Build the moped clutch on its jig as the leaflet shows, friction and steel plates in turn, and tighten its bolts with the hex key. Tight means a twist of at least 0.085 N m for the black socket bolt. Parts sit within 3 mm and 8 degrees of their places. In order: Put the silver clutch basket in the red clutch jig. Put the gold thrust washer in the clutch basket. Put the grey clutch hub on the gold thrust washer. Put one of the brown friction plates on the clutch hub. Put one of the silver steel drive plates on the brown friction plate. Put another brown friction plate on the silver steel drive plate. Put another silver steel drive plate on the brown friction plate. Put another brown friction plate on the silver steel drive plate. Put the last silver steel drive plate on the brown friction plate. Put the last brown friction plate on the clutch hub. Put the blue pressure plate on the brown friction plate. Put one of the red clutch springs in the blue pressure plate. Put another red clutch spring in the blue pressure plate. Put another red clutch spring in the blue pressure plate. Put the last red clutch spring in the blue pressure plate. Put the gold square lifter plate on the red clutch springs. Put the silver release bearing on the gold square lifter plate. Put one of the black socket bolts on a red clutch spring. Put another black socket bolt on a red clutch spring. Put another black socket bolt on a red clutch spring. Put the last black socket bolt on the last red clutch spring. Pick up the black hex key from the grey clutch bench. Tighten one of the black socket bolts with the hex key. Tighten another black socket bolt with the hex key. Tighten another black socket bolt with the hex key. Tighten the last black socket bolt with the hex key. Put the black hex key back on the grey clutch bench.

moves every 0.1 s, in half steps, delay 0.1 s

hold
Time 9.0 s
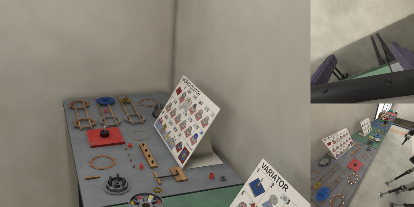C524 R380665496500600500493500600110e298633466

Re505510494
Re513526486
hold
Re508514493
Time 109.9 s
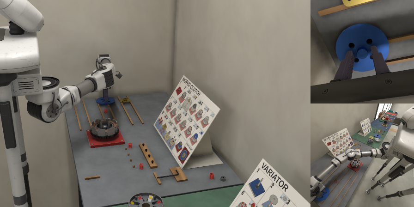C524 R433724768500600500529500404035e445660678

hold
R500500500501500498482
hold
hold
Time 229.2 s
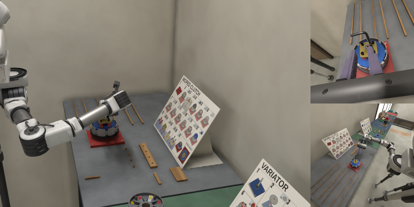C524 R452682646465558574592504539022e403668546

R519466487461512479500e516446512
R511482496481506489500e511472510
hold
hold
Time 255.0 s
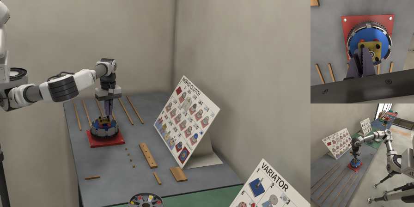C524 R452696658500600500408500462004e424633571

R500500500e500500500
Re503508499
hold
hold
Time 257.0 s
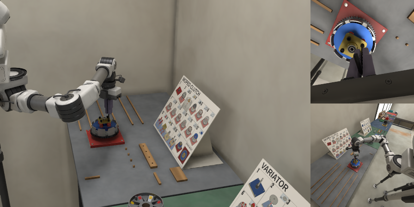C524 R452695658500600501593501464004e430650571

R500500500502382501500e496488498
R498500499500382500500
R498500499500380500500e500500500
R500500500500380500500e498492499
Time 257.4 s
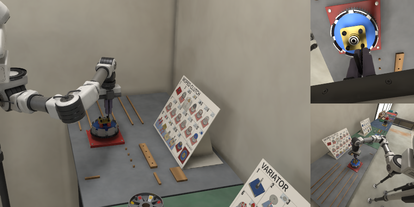C524 R452695658499600501587500549004e430651571

R501498498500382500500
R499500497502382501500e498496499
R500502500502382501500e498494499
R500500500500382500500
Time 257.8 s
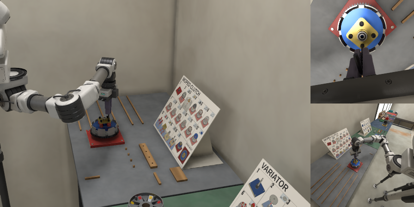C524 R452695658499600501518500598004e429650571

R501500498500380500500e498494499
R501500498500388500500
R501498498501430498500e498496499
hold
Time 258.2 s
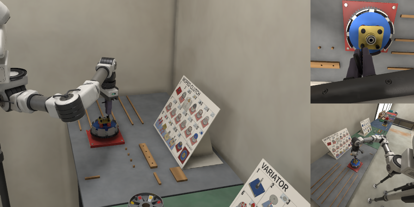C524 R452695658499600500440499580004e429650571

R500500500500496500500
hold
hold
R500502500
R500506500
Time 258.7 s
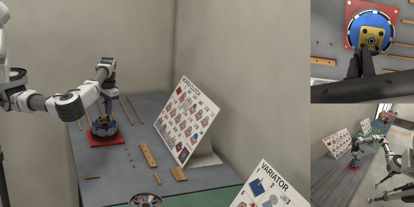C524 R452695658499600500436499577004e429650571

R500508500
R500506500500508500500
R499504502500546500500
R497502501500586500500
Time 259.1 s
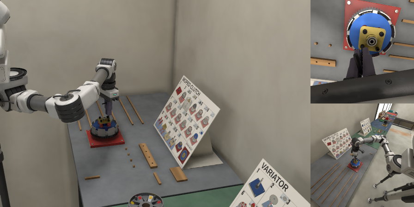C524 R452696658499600500438499579004e429650571

R499500502500606500500
R500500500500610500500
R500500500500612500500
R500500500500612500500
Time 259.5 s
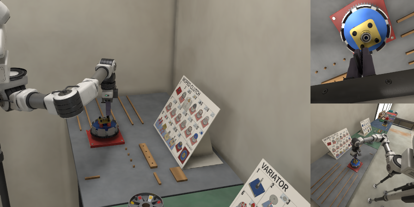C524 R452696658499600500505500600004e428645571

R499500502500610500500
R500500500500610500500e488460503
R500500500499610502500
R500500500499612502500
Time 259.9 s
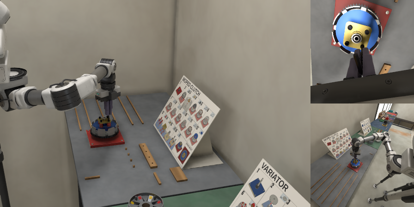C524 R452696658500600501577500564004e426638571

R500500500500612500500e499496502
R500500500500612500500
R502500501500610500500e503508499
R500500500499610502500
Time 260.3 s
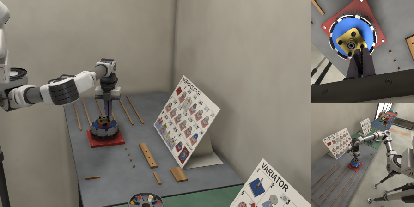C524 R452696658500600501599501487004e424634571

R500500500499612502500e502504501
R500500500500612500500e503506499
R500500500500610500500e500500500
R500500500500610500500e502504501
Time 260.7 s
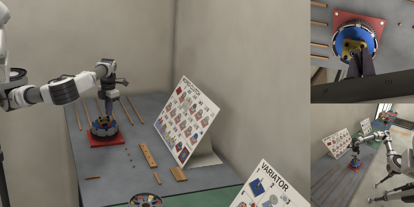C524 R452696658500600501557501418004e425634571

R500500500500612500500
R500500500499606502500e499494502
R500500500499580502500e505512498
R500500500500552500500
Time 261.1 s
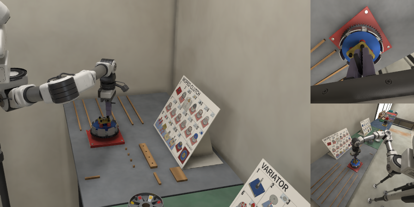C524 R453696658500600501480501402004e424633571

R500500500500538500500
R500500500500536500500
R500500500500534500500
R500500500500534500500e499498502
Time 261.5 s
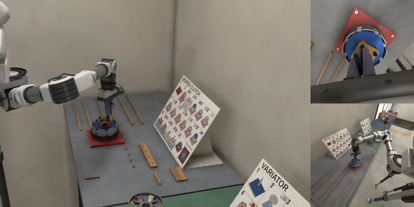C524 R453696658500600500449500414004e424633571

R499500502500534500500e505516498
R499500502500534500500e508524497
R500500500502534501500
R500500500502534501500
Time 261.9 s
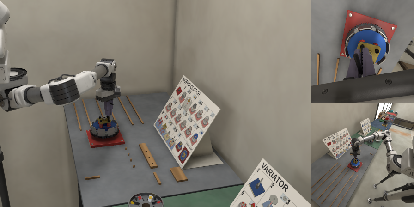C524 R452696658500600500429500430004e425635571

R499500502500526500500
R501500503500518500500
R501500503502512501500
R502500501502512501500
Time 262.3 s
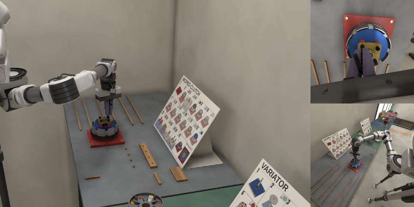C524 R452696658499600500417499445004e425633572

R500500500500500500500
hold
hold
hold
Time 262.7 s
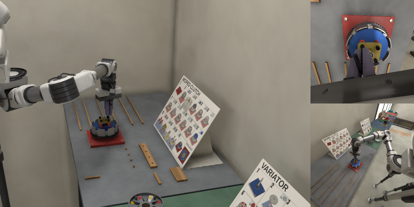C524 R452696658499600500415499447004e425633572

hold
R500500500500502500500
R500500500500506500500
R500500500500510500500
R500500500500510500500
R500500500500510500500
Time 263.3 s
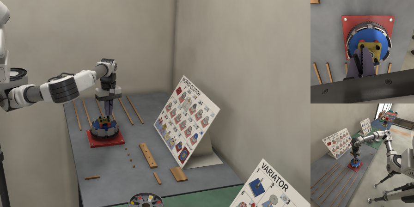C524 R452696658499600500414499450004e424633572

R500500500500496500500
hold
hold
hold
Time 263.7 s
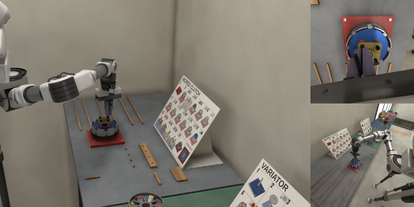C524 R452696658499600499414499450004e424633572

hold
R500492500
R500484500500494500500
R502482501503456499500
R502486501503414499500
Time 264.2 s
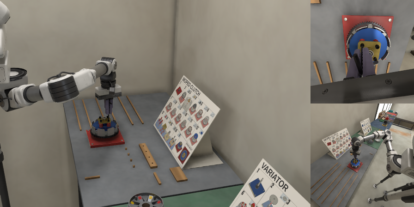C524 R452694658499600500417499445004e424632572

R500492500501396498500
R499496502500392500500e514540498
R496500505500392500500
R493502506500392500500
